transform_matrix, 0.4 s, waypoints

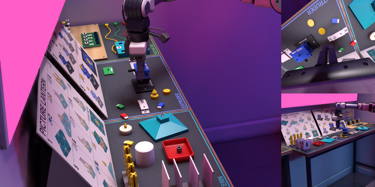R 724 152 98, 1 0 -100, 7 100 0, 7. Camera 614 1486 763, 8 -87 -48, -100 -5 -7
matrix: -0.998 0.066 0.007 0.724 0.066 0.998 0.004 0.152 -0.006 0.005 -1.000 0.098; gripper: 0.007

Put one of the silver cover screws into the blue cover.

matrix: -0.949 0.316 0.006 0.734 0.316 0.949 0.005 0.078 -0.004 0.007 -1.000 0.113; gripper: 0.000
